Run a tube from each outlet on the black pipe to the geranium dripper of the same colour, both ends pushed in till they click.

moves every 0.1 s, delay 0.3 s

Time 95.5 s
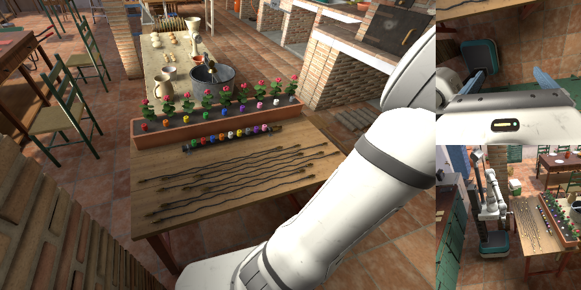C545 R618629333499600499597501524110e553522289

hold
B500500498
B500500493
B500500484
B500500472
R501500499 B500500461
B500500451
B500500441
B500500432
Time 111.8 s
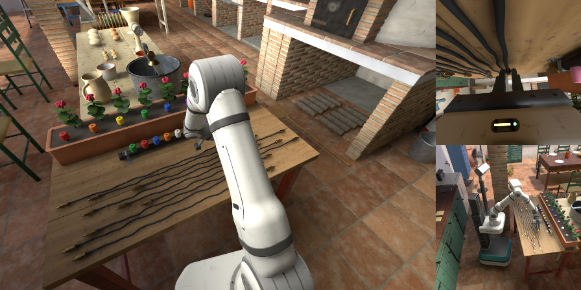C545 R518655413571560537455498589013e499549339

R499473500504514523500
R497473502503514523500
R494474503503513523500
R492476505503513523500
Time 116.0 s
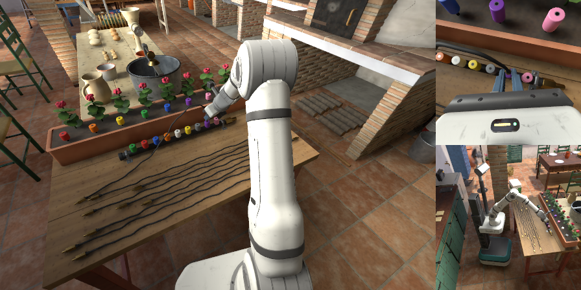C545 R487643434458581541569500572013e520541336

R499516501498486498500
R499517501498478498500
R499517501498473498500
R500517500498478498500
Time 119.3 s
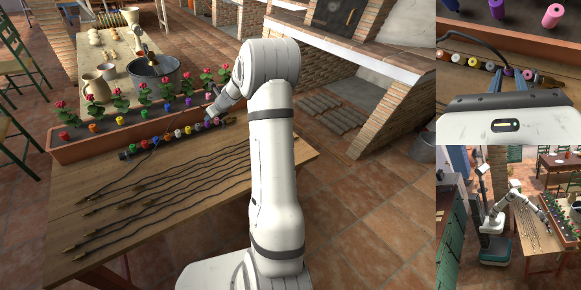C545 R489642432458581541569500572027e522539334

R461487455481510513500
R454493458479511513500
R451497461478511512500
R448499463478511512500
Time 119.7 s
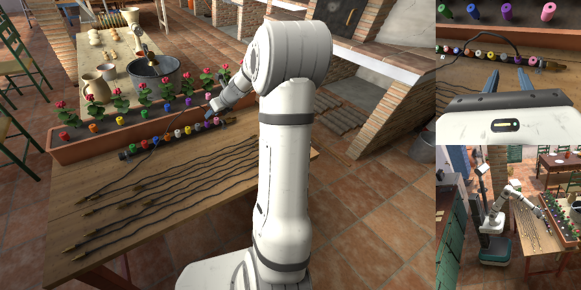C545 R490628418452581534574516566042e524530321

R447500463477512511500
R447500463477512509500
R446500463477512508500
R445500463476512507500
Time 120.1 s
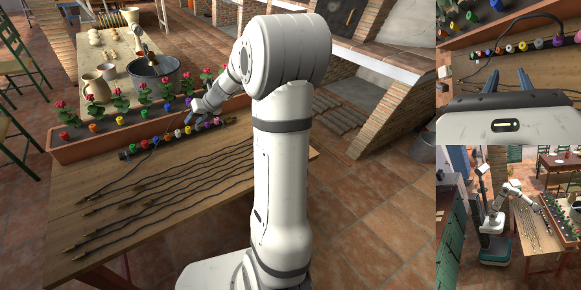C545 R470626401442580518577546543042e519527315

R446500463476512505500
R446500463476512503500
R446500463475511502500
R446500463475511501500
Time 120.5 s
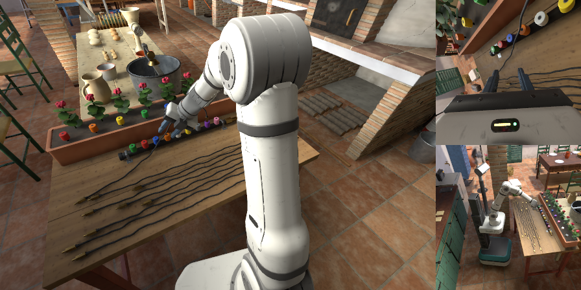C545 R448626385436576503576564510042e512527313

R447500465475510500500
R448499464475510499500
R449500465475509497500
R449502465475509496500
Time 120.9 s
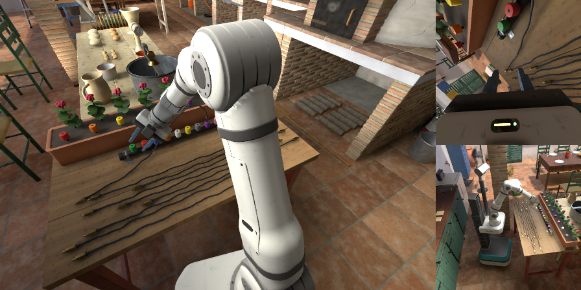C545 R425626370433573487573563474042e503529313

R450505467475508495500
R452508468474507494500
R455515470474507494500
R459524472476506493500
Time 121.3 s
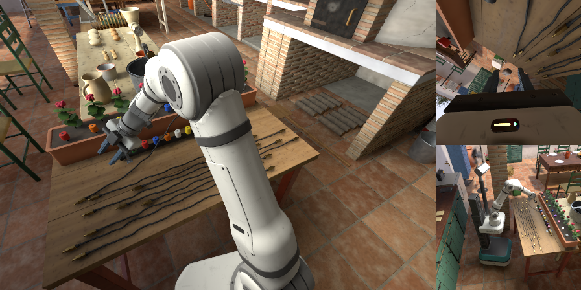C545 R404626355434569471570544444042e492534314

R470536480480504494500
R483544489486503496500
R494539496493502499500
R499527499498501500500
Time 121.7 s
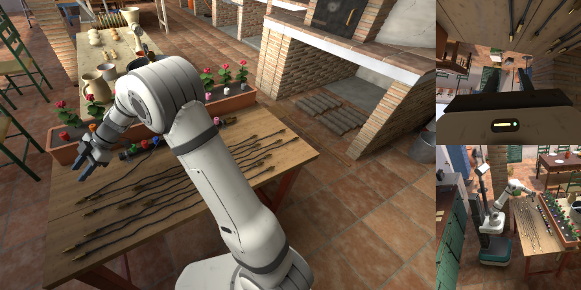C545 R384633342437562453567512426042e478544318

R500514500
R500505501500500500500
hold
hold
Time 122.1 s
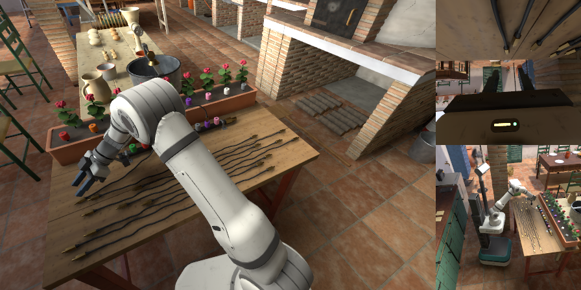C545 R380648338438557447565500424042e470554323

hold
R499508498500500500485
R497517496
R496525496
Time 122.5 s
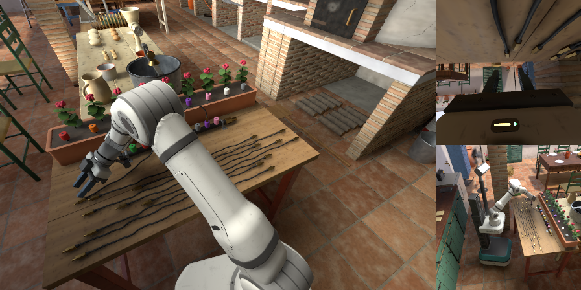C545 R380649339438557447565500424042e469555324

R496525497
R498519498
R499511499501500500473
R500504499
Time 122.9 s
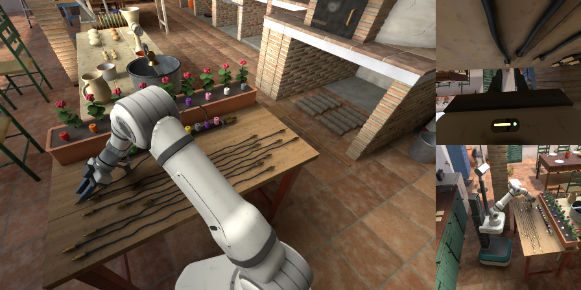C545 R379657337438557447565500424027e467559325

R500501499500500500500
hold
R500500500
R500490500
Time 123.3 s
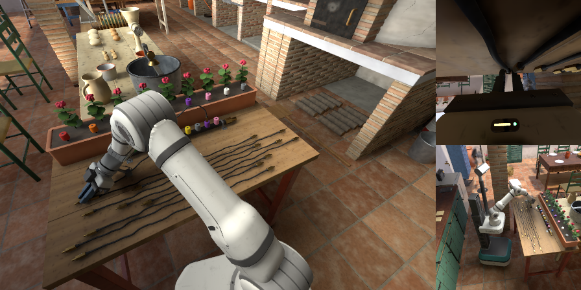C545 R378661337438557447565500424014e464562326

R500477500501500500500
R500459500504498500500
R500447499507495499500
R500439499511492497500
